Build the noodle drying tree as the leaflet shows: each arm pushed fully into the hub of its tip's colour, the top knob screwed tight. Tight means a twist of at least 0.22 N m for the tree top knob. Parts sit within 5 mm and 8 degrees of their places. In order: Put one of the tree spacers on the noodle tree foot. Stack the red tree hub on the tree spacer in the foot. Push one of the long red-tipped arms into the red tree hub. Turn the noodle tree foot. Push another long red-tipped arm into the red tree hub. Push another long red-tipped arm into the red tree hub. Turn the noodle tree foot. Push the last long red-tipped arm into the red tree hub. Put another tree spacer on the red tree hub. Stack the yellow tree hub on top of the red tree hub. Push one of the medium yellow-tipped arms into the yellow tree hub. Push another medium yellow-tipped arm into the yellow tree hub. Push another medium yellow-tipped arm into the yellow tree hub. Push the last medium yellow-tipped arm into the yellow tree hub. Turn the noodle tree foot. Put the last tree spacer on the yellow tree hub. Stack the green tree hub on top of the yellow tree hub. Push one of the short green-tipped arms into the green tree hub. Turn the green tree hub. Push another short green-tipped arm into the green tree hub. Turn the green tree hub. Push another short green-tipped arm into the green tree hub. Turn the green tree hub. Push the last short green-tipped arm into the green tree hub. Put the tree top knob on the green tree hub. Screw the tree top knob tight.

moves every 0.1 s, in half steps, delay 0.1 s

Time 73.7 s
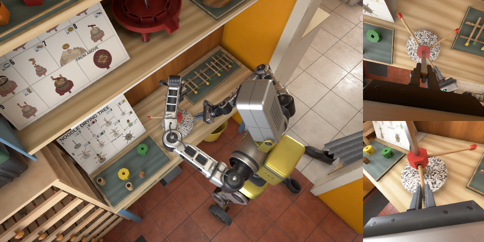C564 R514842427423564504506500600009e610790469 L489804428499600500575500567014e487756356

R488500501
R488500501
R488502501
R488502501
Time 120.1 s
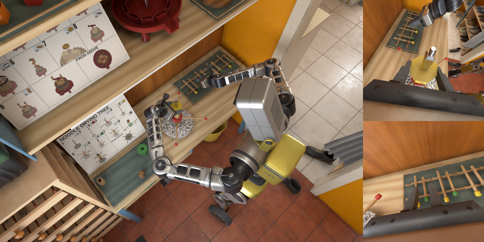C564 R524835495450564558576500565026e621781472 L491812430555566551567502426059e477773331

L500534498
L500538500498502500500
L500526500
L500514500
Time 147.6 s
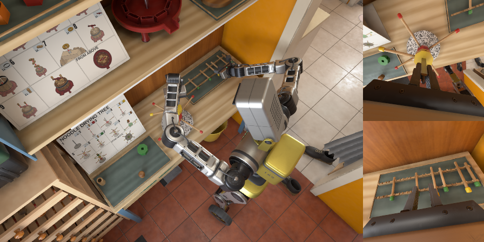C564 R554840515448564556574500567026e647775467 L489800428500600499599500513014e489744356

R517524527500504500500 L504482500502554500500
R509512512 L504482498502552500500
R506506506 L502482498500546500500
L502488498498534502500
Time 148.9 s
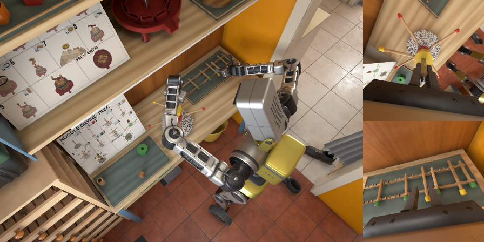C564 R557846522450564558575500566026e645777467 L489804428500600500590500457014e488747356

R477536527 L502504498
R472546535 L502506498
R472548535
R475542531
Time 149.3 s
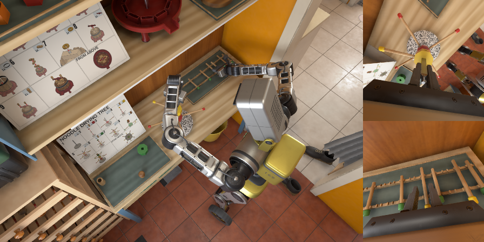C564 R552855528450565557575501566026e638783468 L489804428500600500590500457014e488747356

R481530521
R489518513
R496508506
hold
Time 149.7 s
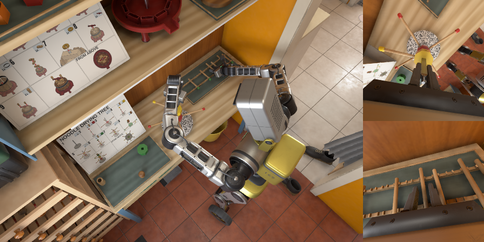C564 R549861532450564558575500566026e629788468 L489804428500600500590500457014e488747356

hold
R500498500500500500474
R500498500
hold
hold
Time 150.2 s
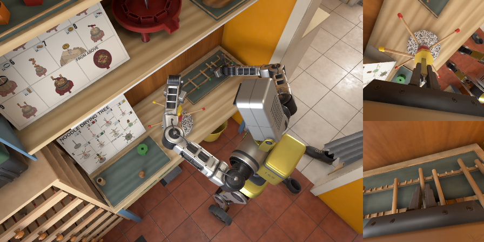C564 R549861532450564558575500566009e629788468 L489804428500600500590500457014e488747356

hold
hold
R500488500
R498474496
R495456480500498500500
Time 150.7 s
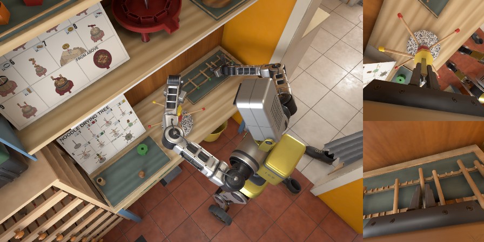C564 R548859532449564558575501566009e629788468 L489804428500600500590500457014e488747356

R490440462500496500500
R485430441500494500500
R478426421500492500500
R474428405500490500500
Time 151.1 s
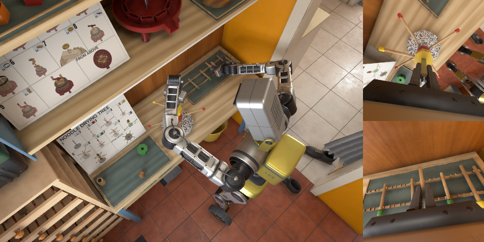C564 R546846522448564556573500568009e636781469 L489804428500600500590500457014e488747356

R471432397500490500500
R471440391500490500500
R469446387500488500500
R469452383500488500500
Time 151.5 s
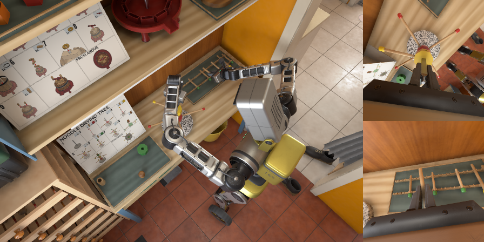C564 R540830496443564551567500574009e641776469 L489804428500600500590500457014e488747356

R468458381500488500500e476500507
R466464381500488500500
R466466379498488500500
R466470377498488500500
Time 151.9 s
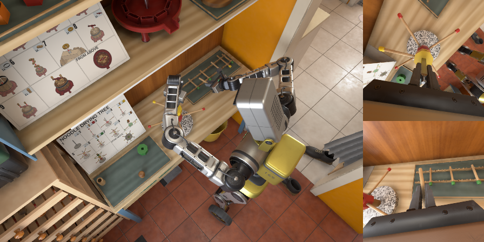C564 R534822473439564547561500579009e636777470 L489804428500600500590500457014e488747356

R466476377500488500500
R466482377500488500500
R466488377500488500500
R466498377500486500500
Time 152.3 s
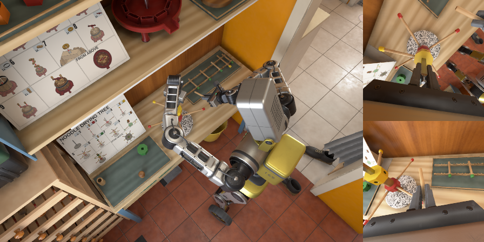C564 R527817446435564541553500584009e620784471 L489804428500600500590500457014e488747356

R468508379500486500500
R467514393500488500500
R462514416500492500500
R460512450498494500500
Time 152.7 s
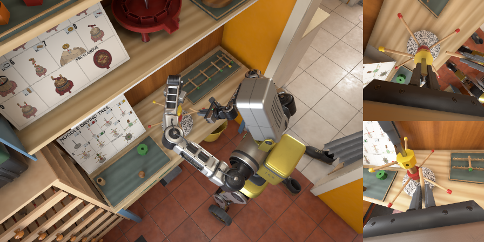C564 R520819421432564535545500589009e598794464 L489804428500600500590500457014e488747356

R461508478
R470504497500498500500
R478500505
R488498507
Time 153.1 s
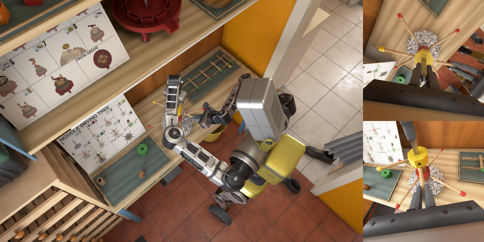C564 R512821417431564533544500590009e589796459 L489804428500600500590500457014e488747356

R494500502
R498500500
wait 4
R498500502
R494500504
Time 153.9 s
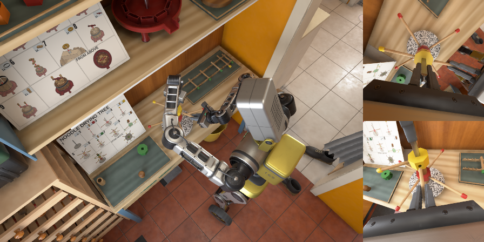C564 R511821417431564533544500590009e588796459 L489804428500600500590500457014e488747356

R492500506
R490500506
R490500506
R490500504
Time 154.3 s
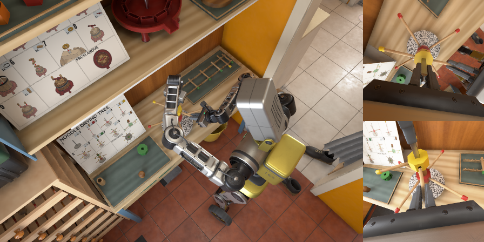C564 R509821419431564533544500590009e588795459 L489804428500600500590500457014e488747356

R490498504
R490498504
R490500504
R490500504
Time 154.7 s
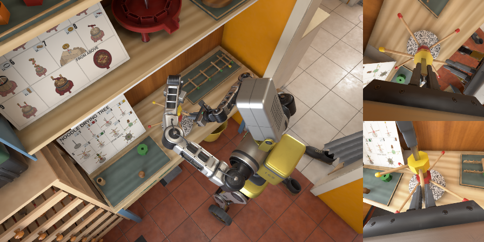C564 R507821420431564533544500590009e587795459 L489804428500600500590500457014e488747356

R490500504
R490500504
R490500504
R492500504
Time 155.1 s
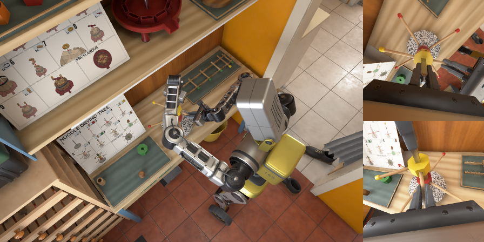C564 R505821421431564533544500590009e587794459 L489804428500600500590500457014e488747356

hold
hold
R494500504500500500517
hold
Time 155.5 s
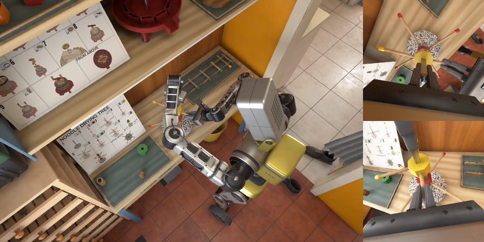C564 R504820421431565533544500590014e587794459 L489804428500600500590500457014e488747356

hold
hold
R502496498
R506488496
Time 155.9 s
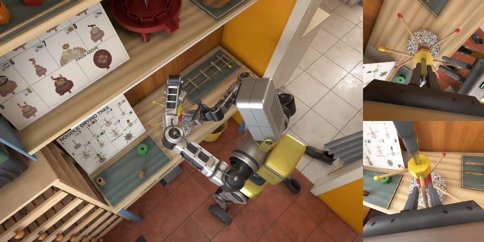C564 R504821421431565533544500590026e586794459 L489804428500600500590500457014e488747356

R512478497
R524466503
R539462512500502500500
R557470529500506500500 L502504498
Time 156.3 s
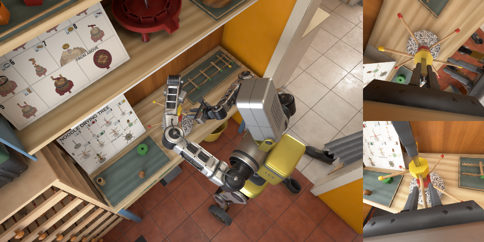C564 R508815421431564533544500590026e587792460 L489804428500600500590500457014e488747356

R568482551500508500500 L502502498
R563498571500508500500 L502496498
R556512587500510500500 L502490498
R553518600500512500500 L502480498
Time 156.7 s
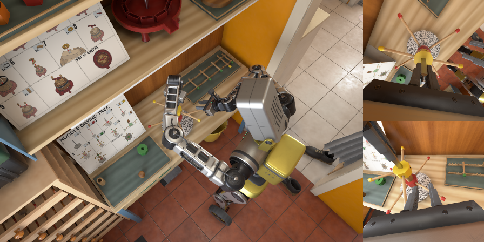C564 R522813437434564538550501587026e607788469 L489804428500600500590500457014e488747356

R557520605500510500500 L502472498498502500500
R569522605502510500500 L502464498498508500500
R583524600502510500500 L502460498500516500500
R592526590500510500500 L502466500502530502500
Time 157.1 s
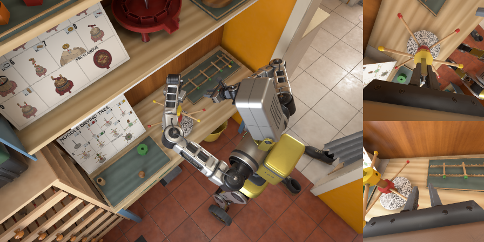C564 R534817457436564542556500583026e628782471 L489802428501600498588499453014e488746356

R592526584500512500500 L502474502504544502500
R586528580500512500500 L500480500502550502500
R578530580500510500500 L502482498500552500500
R568530591500510500500 L502482496498552500500
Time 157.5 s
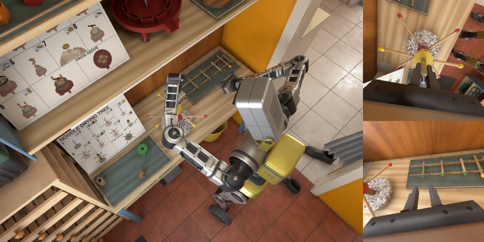C564 R553823477440565547562500578026e652770465 L489800428500600500567500425014e488746356

R559532599502510500500 L504480498498554500500e502496502
R555532602502510500500 L502480500500554502500e502494500
R553532602500510500500 L502482502502554502500e500494498
R549534604500510500500 L502482500502552500500e500496498
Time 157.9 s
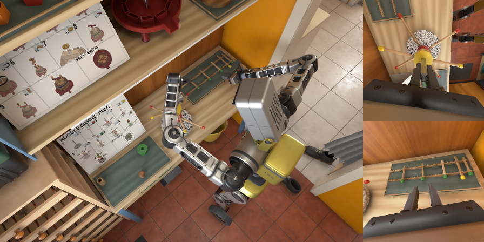C564 R565831499444564552568500573026e660763461 L489800428500600499530499405014e488747356

R543538604500508500500 L502480498500552500500e500496498
R535540604500508500500 L504480498500554500500e502494500
R533538605500508502500 L502480500500554500500e502494500
R529534597502508502500 L504482500500550502500e502494500
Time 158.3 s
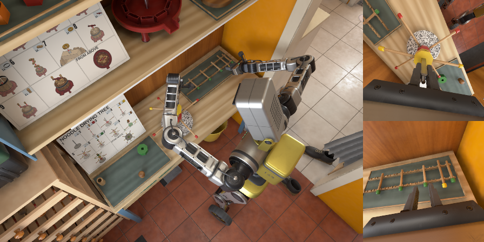C564 R574840525447565555573501569026e657767463 L489800428500600499483499402014e488748356

R524528581502508500500 L502484500502544502500e500496498
R514518553 L502492498500532500500e500498498
R507506530 L502496498500520500500
R505502514500502500500 L504500498
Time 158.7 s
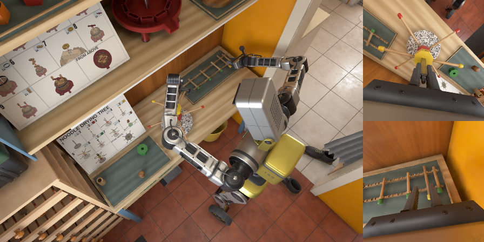C564 R577845538449564557575500566026e652771465 L488802428500600500459500409014e488749356

R504502508 L502500498
L502496500
L502498500500500502500
hold
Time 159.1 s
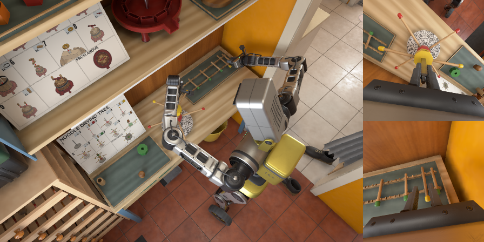C564 R578845539450564558576500566026e650771466 L489804428500600500457500410014e487750356

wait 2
R494508506 L502500500
R487522517 L502502502
R479538527 L502504502
R472550535
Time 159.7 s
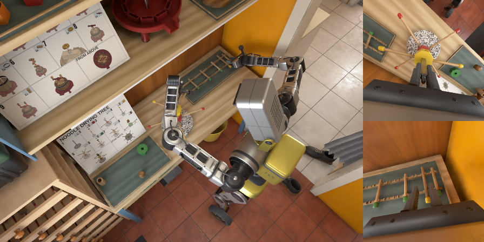C564 R577848541450564558576500566026e648773467 L489804428500600500457500410014e487750356

R470550535 L502506500
R474542533
R483530525
R489514517
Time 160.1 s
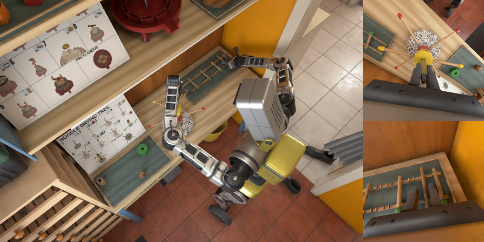C564 R570859548450565557575501566026e632778471 L489804428500600500457500410014e487750356

R498508508
hold
hold
hold
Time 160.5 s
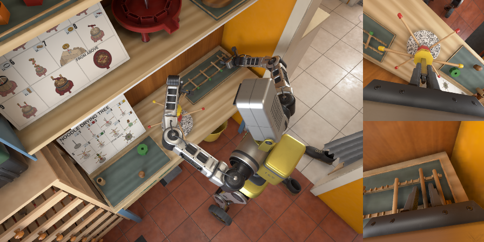C564 R569861550450564558575500566026e626778472 L489804428500600500457500410014e487750356

hold
R500500500500500500474
hold
hold
hold
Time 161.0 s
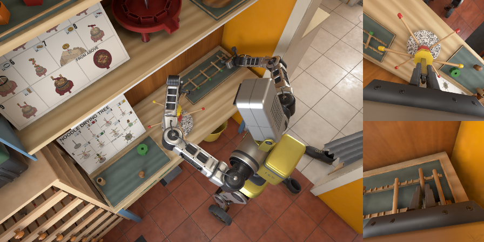C564 R569861550450564558576500566009e626778472 L489804428500600500457500410014e487750356

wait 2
R500490500
R498476496
R485462485500498500500
R473452469500496500500
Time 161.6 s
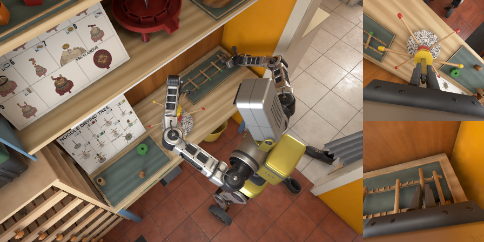C564 R568857549450564558575500566009e630776472 L489804428500600500457500410014e487750356

R454446448500494500500
R439444433500492500500
R430448421500490500500
R430454413500488502500
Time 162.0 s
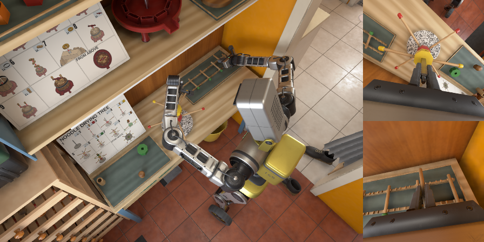C564 R559847539448564556573500569009e638775470 L489804428500600500457500410014e487750356

R434460405500488502500
R441464397500490500500
R445468392500490500500
R447470390498490500500
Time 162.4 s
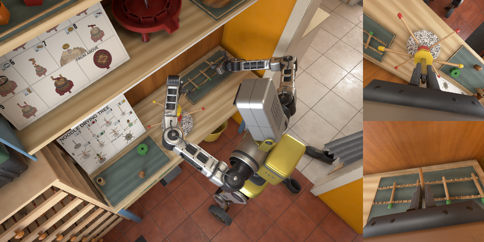C564 R545837518443564552567500574009e640774470 L489804428500600500457500410014e487750356

R451472388498488500500
R453470388500488500500
R457474388500490500500
R459476386500490500500
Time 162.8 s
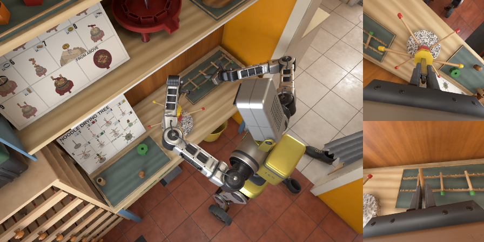C564 R535831493439564547561500579009e638775470 L489804428500600500457500410014e487750356

R461478384500490500500
R463478384498490500500
R467478383498490500500e436520503
R470480381500490500500e428522499
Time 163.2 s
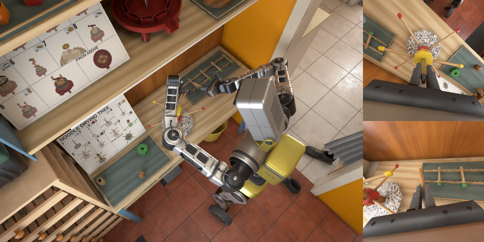C564 R526825468436564542555500584009e628780471 L489804428500600500457500410014e487750356

R474486379500490500500e422530494
R480490379500492500500e415536486
R486492379500492500500
R486494380500492500500
